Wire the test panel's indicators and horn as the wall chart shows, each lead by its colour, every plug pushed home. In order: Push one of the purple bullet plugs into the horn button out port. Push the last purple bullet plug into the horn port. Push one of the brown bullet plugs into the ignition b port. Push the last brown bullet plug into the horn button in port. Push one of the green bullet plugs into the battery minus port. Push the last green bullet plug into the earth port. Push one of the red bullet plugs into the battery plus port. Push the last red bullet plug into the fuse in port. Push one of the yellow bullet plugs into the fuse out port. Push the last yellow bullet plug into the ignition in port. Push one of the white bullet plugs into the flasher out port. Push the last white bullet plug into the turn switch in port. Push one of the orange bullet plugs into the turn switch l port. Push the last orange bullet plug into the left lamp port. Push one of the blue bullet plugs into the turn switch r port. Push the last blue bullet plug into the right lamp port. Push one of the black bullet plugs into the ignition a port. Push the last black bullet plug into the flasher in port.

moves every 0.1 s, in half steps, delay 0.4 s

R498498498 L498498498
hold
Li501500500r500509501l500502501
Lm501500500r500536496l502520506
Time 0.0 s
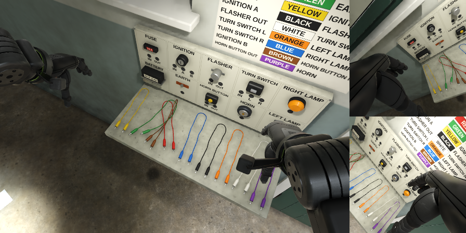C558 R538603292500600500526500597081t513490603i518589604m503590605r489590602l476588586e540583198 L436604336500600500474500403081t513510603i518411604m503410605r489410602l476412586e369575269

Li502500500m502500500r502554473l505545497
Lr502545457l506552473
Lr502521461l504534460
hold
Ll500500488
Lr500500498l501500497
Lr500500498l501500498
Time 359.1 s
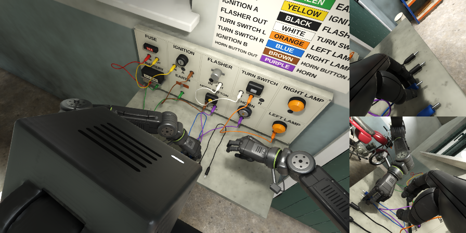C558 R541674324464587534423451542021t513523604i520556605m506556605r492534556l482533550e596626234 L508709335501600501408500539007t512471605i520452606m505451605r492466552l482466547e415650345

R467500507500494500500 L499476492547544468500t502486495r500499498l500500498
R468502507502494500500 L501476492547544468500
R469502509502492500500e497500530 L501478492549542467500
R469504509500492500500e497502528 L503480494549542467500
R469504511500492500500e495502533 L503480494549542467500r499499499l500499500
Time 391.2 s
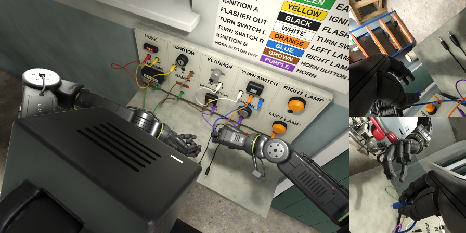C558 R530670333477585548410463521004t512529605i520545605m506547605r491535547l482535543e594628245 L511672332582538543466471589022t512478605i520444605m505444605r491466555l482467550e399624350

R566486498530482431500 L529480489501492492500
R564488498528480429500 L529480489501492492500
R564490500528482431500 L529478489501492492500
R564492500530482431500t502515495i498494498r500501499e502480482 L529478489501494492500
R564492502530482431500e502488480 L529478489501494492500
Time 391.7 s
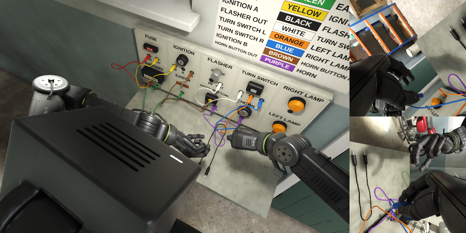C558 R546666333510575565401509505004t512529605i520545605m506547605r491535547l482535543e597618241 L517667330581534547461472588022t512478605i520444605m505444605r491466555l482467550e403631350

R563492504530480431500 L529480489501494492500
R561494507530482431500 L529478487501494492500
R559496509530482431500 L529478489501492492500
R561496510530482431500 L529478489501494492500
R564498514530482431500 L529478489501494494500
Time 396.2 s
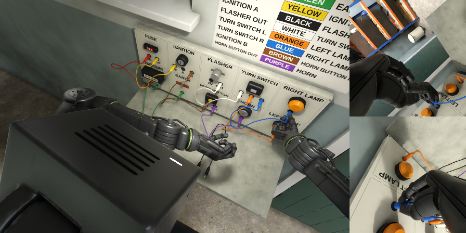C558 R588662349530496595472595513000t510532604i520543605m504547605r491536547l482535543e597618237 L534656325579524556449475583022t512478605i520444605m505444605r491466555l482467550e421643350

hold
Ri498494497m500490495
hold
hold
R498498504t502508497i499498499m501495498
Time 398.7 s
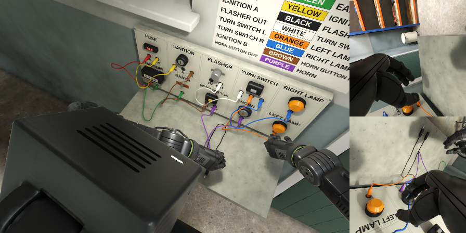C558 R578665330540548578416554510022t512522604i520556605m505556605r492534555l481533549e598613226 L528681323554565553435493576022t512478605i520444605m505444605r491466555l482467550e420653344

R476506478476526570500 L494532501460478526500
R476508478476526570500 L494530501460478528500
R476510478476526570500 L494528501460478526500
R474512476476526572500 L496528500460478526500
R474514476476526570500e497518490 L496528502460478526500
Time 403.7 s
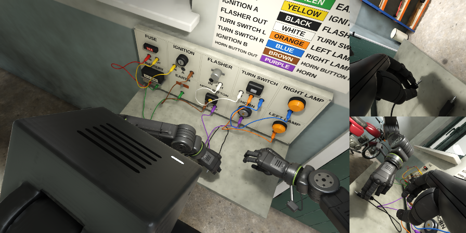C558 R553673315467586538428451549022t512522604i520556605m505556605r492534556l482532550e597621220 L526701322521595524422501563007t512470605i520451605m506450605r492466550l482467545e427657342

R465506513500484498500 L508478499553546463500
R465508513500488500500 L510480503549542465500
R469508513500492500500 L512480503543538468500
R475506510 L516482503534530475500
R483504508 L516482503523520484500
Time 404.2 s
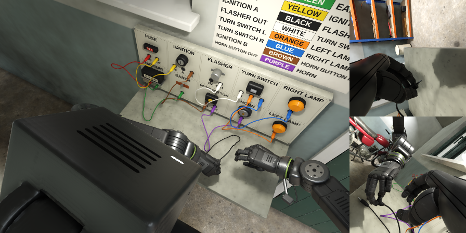C558 R547674317462586533422451540022t512522604i520556605m505556605r492534556l482532550e597623227 L528696322554573543445491583007t512470605i520451605m506451605r492465548l482466544e422654343

R488500503 L512486501513512491500
hold
L500496500
hold
R498500500
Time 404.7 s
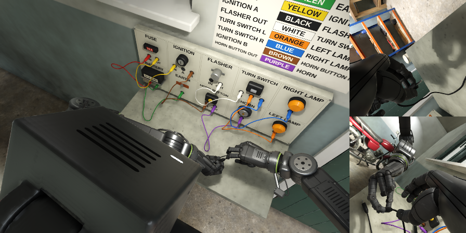C558 R541676319461587530420451534022t512522604i520556605m505556605r492534556l482532550e596625233 L532691323579543543465473590007t512470605i520451605m506451605r492465548l482466544e421650346

hold
R496504500 Le500508502
R494512503500500502500
R490522505502500502500
R487530509502500504500e491538511
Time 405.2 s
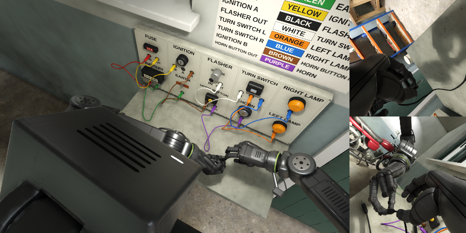C558 R540676320461587531420451534022t512522604i520556605m505556605r492534556l482532550e596626233 L533689323582539542468470590007t512470605i520451605m506451605r492465548l482466544e422649347

R485536509502500504500
R483538510
R485532509
R487524507e489530511
R490516505t500504500i500496500m500495500
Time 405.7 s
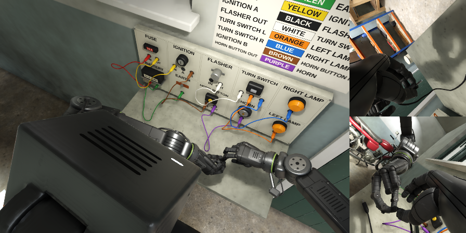C558 R539680321459586531420450534022t512522604i520556605m505556605r492534556l482532550e596629234 L533689323582539542468470590007t512470605i520451605m506451605r492465548l482466544e421650347

hold
R496504500t500504500m500495500
Rt500504500i500496500m500495500
Rt500504500i500496500m500495500
Rt501504500i500496500m500495500
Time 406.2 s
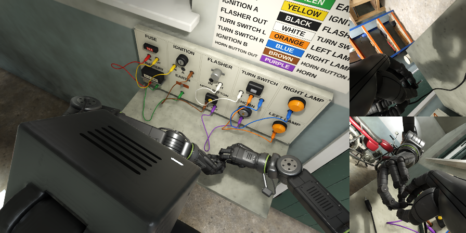C558 R536686323458585531421449533018t512524604i520555605m505554606r492534556l482532550e594636237 L533689323582539542468470590007t512470605i520451605m506451605r492465548l482466544e421650347

Rt501505500i500496500m500494500 Lt501486494i499506498r500499499l500499499
Rt501506500i500496501m500494500
Rt501503499i500496500m500500499
Rt501506498i500499499m500497498
Rt501511497i499497498m500495497r500500498l500501499
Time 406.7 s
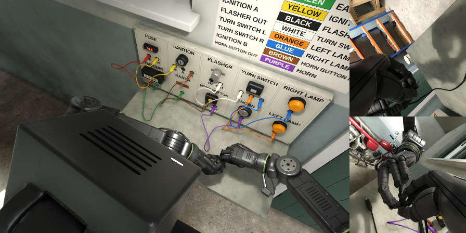C558 R536686323458585531421449533009t512527605i520549605m505547606r492534556l482532550e593637237 L533689323582539542468470590007t512470605i520451605m506451605r492465548l482466544e421650347

Rt502512496m500494497l501500498
Rt501508498i499497499m500496498
Rt501502500i500499500m500499500r500500501l500499500
Rt500498500i500501500m500501500l500500502
Rt500498500i500501500m500502500l500500501
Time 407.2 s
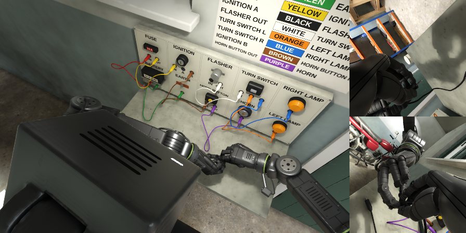C558 R536686323458585532421449533006t512528605i520547605m505545606r492534555l482533550e593637237 L533689323582539542468470590007t512470604i520451605m506451605r492465547l482465543e421650347

Rt500498500i500502500m500502500l500500501
Rt500497500i500503500m500503500
Rt501494500i500506500m500508500
Rt501495499m499510499
Rt501498499
Rt500501500m500504500
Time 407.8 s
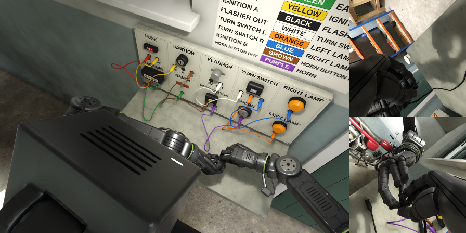C558 R536686323458585531421449533009t512526605i520549605m505547606r492534555l482532550e593637237 L533689323582539542468470590007t512470604i520451605m506451605r492465547l482465543e421650347

Rt500502500m501500500
Rm501498500
R498500496t500503500i500497500
Rt500505500i500495500m500495500
Ri500495500m500495500
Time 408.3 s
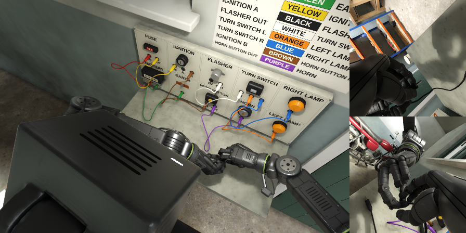C558 R536686323458585531421449533021t512522604i520555605m505557605r492534555l482532550e593637237 L533689323582539542468470590007t512470604i520451605m506451605r492465547l482465543e421650347

Rt500505500i500494500m500495500
Rt500505500i500494500m500495500
Rt501506500i500494500m500495500
Rt501507499i500499499m500495500
Rt501508499m500500499
Rt501509499m500501499
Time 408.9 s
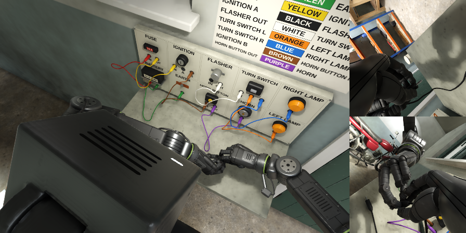C558 R536686323458585532421449534012t512526605i520549606m506551605r492534555l482532550e593637236 L533689323582539542468470590007t512470604i520451605m506451605r492465547l482465543e421650347

Rt501507498i499497499m499497498
Rt502511496i499494499m499493498r500500499l500501499
Rt503515494i498491498m499491497r500500497l501500498
Rt503514495i498493498m500493498
Rt503513496m500495498l501501498
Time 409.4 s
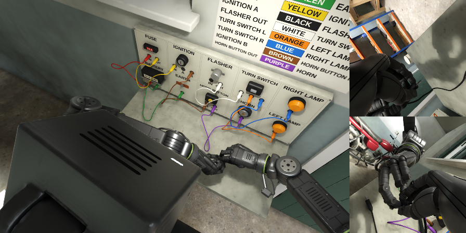C558 R536686323458585532421449534008t511529606i521548605m506550605r492534555l482532550e593637236 L533689323582539542468470590007t512471604i520451605m506451605r492465547l482465543e421650347

Rt502511496i499495498r500500498l501500498
Rr500500498 Lt501488497i499505499m499505499r500499500
Rt503512496r500500498l500500498 Lt501490497i499504499m499504498
Lt500495499i500502500m500502500
Rt503514496r500500498l500500498 Lt500500499i500500499m501500500r500501500
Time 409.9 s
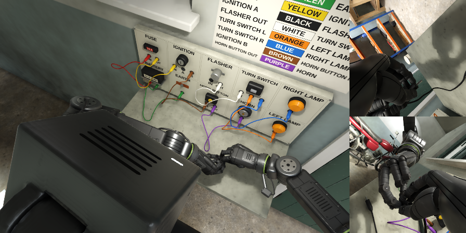C558 R536686323458585531421449533005t511530605i520546606m505547606r492534553l483533548e593637236 L533689323582539542468470590007t512471604i520451605m506451604r492465547l482465543e421650347

Rt503515496i498494498m500495498r500500498l500500498 Lt500501500i500499500m501499500r500501500
Rt503516495m500494498 Lt500501500i500498500m500498500
Rt503513496r500501498l500501499 Lt500501500i500497500m500498500
Rt503510497i498495498m500495498 Lt500502500i500497500m500497500
Lt501505500i500495500m500494500r500501503l500501503
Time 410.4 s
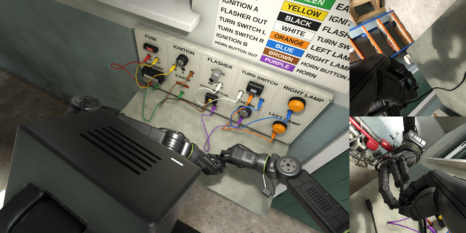C558 R536686323458585532421449533004t511529605i521545605m505547605r492534550l482533545e593637236 L533689323582539542468470590008t512472605i520451605m506451605r492464547l482465543e421650347

Rt503511497r499501499l500501499 Lm499493500
Lr500501506l501501505
Lm499499501
Ll500500503
Lr500500502
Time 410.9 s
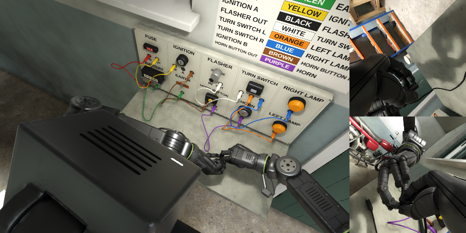C558 R536686323458585531421449533004t511530605i520546606m506547606r492535548l482534543e593637236 L533689323582539542468470590018t512476605i520446605m506446605r492465549l482466544e421650347

L494498497r500500502l500500501
L487494493l501501501
L479490490
L472486484
R500498498 L467492489496498502500
R502496496t501511497i499494498m499494497r500501500 L460504500493496509500
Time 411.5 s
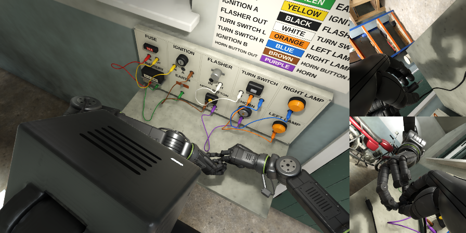C558 R536686323458585531421449533004t512530605i520546606m506547606r491535547l482535543e593637236 L533689323582539542468470590022t513478605i520444605m505443606r492466554l482466549e421650347

R506496495 L457516510484492522500
R509494493500504500500 L457520516471488539500
R511494491500506500500 L463520517461482552500
R511492491500508498500 L467520517455480558500
R511494491500508498500 L473518512453478560500
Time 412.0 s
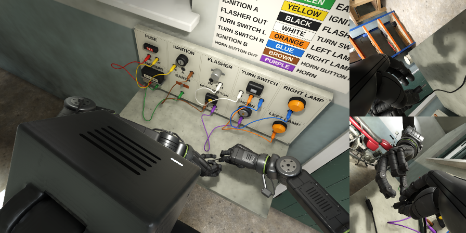C558 R537686323458585531421449533004t511530605i520546606m506547606r491535547l482535543e593637236 L527688321581541542467471590022t513478605i520444605m505443606r492466555l482467550e416650346

R511494491500510498500 L477516512453480560500
R509494491500510498500 L481516512453480562500
R509494491498510498500 L483518512453480560500
R509494491498508498500 L487518511455480558500
R509494491500508498500 L489518509459482554500
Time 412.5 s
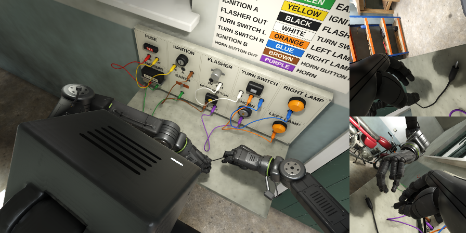C558 R539685321460586533422449536004t511530605i520545606m505547606r491536547l482535543e594635233 L520693324560571537465482592022t513478605i520444605m505443606r492466555l482467550e419640351

R507494493500506498500 L491520507466486543500
R506496495 L492524505477490530500
R502496496 L492524503488494517500
hold
hold
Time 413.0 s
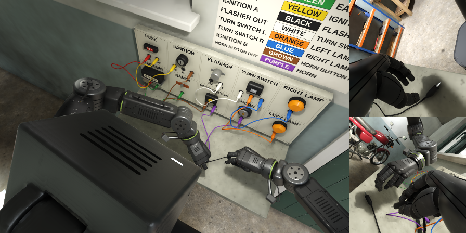C558 R541684320463586535424451542004t511530605i520545606m505547606r491536547l482535543e595633229 L515698326518597513456496590022t513478605i520444605m505443606r492466555l482467550e429637353

hold
hold
hold
hold
R500500498
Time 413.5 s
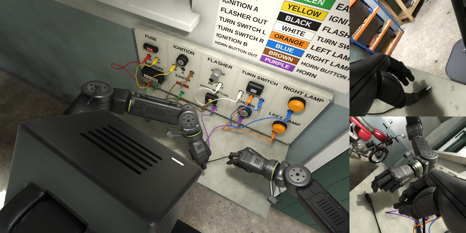C558 R543684319464587535424451544004t511530605i520545606m505547606r491536547l482535543e595633228 L513703327500600500451500587022t513478605i520444605m505443606r492466555l482467550e433639352

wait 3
L500508498
L500518498
L502530498500502500500
L502538496500504500500
L500542496
L498540496
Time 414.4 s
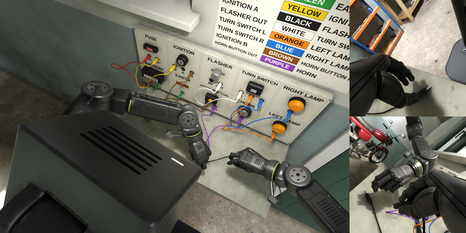C558 R543684319464587535424451544004t511530605i520545606m505547606r491536547l482535543e595633228 L513703327500600500451500587022t513478605i520444605m505443606r492466555l482467550e433640352

L498532498e510512495
L498524498t500496500i499503500m500503500
L498514500t500494500i499505500m500506500
L498508500t500494500
Lt500494500i500505500m500506500
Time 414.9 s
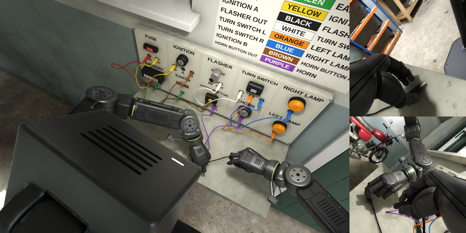C558 R543684319464587535424451544004t511530605i520545606m505547606r491536547l482535543e595633228 L514711327500600500453500588022t513478605i520444605m505443606r492466555l482467550e435644350

Lt500493499i500505500m500506499
Lt500493499i500505500m500506499
Lt500497499i500505500m500501499
Lt500493498i500502499m500501499
Lt500488496i499503498m500504498r500500499l500500499
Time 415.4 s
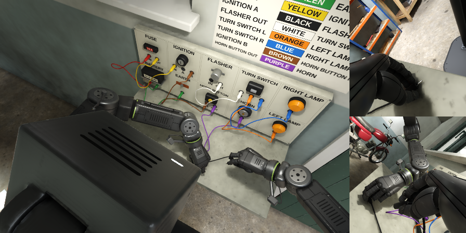C558 R543684319464587535424451544004t511530605i520545606m505547606r491536547l482535543e595633228 L514714327500600500453500588013t513474605i520449605m505449606r492466555l482467550e436645350

L498496498t501483494i499505497m500506497r500500497l500500498
R498498500 L498484498t501484495
R492496505 L498462498i499506498m500507497l501500498
R485492509 L496436500502502498500r500500498l501500498
R474486518 L488402505507502491500r500500498
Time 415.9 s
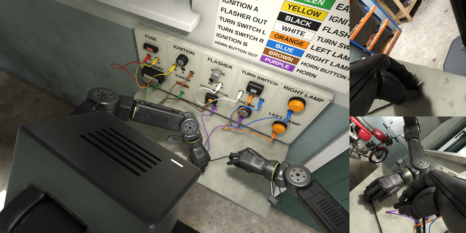C558 R543684319464587535424451544004t511530605i520545606m505547606r491536547l482535543e595633228 L514714327500600500453499588008t513473605i520452605m505452605r492466555l482467549e436645350

R466482525500498500500 L479376512514502481500r500500498l500500498e448432527
R459480530500496500500 L471374517525504468500e420430523
R457480532500494500500 L465388517534506455500r500500498l500500498
R457480532502492500500e497494553 L461406518541506446500
R459478532502492500500e497492553 L458416522545506442500
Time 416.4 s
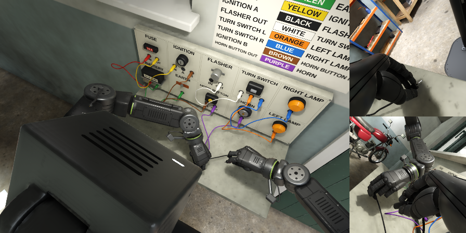C558 R541683321464587535425451544004t511530605i520545606m505547606r491536547l482535543e595633230 L513705327501600502453499588007t513471605i520452605m506451605r492466551l483467546e433640352

R459478532500492498500e495492553 L456424524547506442500i498507498r499499498l500499499
R459480532500492498500e493496553 L452430528547508442500
R459480534500492500500e491496553 L449436533547508442500
R459480532500494500500e489496551 L445440537547508442500
R459478532500494500500e487498551 L442444543547506442500
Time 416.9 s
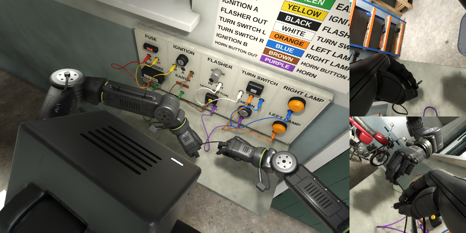C558 R533679327463586534423451540004t511530605i520545606m505547606r491536547l482535543e595632239 L508682332532591525454492589007t513471605i520452605m506451605r492466549l483467544e413628354

R461478530502494500500e486496549 L438448546545506444500
R466482527 L436454550540506452500
R470484523 L437456554531504461500
R476488518500498500500 L445462553522500472500
R481490514 L454470546514498483500
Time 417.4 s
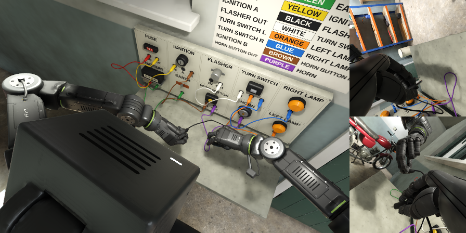C558 R525675334461587531421451536004t511530605i520545606m505547606r491536547l482535543e593631250 L499668339564561547454482587007t513471605i519452606m506452605r491466548l482466543e387624344

R489492507 L469478533
R494496503
L495494507
hold
Lt502487496r500499499l500499500
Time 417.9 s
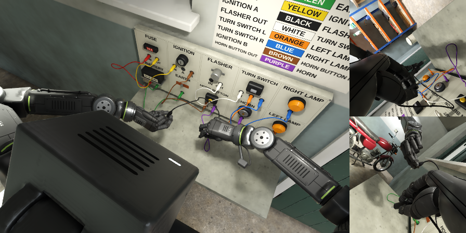C558 R518672340461587531419451534004t511530605i520545606m505547606r491536547l482535543e591630257 L486657351579526555450476583007t513471605i519452606m506452605r491466548l482466543e371619331

hold
hold
L500498496
R502498496
hold
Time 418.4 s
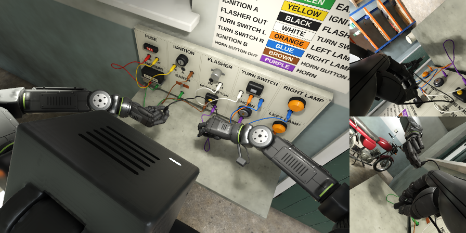C558 R517672340461587531419451534004t511530605i520545606m505547606r491536547l482535543e590630258 L484656353579524556449476583007t513471605i519452606m506452605r491465548l482466543e370618329

hold
hold
B500501500
B500507500
B500519500
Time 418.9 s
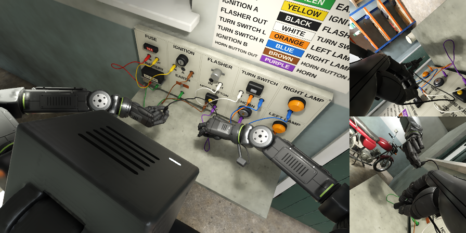C558 R517672340461587531419451534004t511530605i520545606m505547606r491536547l482535543e590630258 L484656353579524556449476583007t513471605i519452606m506452605r491465547l482465543e369618329

B501533499
B501545499
B501553499
B501557499
B501556499
B501552499
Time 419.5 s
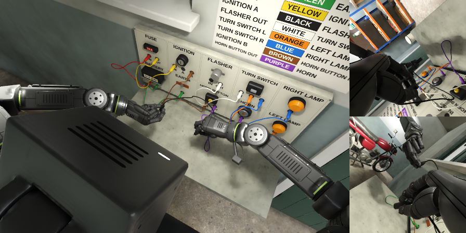C558 R512672343460586531420451534004t511530605i520545606m505547606r491536547l482535543e584630262 L479656356579525556450475583007t513471605i519452606m506452605r491465547l482465543e363618333

B501545500
B500534500
Rt503512496 B500521500
hold
hold
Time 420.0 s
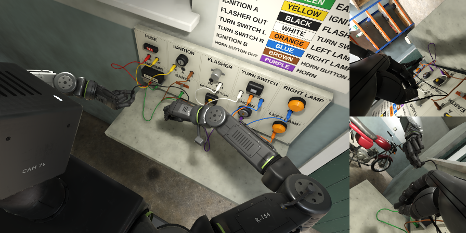C558 R486672358461587531419452534004t511530605i520545606m505547606r491536547l482535543e559630276 L453656371580524555450476583007t513471605i519452606m506452605r491465547l482465543e339618348

hold
hold
hold
hold
hold
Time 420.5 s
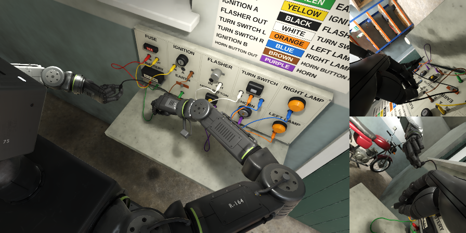C558 R478672363461587531419451534004t511530605i520546606m505547606r491536547l482535543e551630280 L444656376580524555450476583007t513471605i519452606m506452605r491465547l482465543e330618353

Lt500487496i500507497m499507497r500499500
hold
hold
hold
Lt501486495i498505498
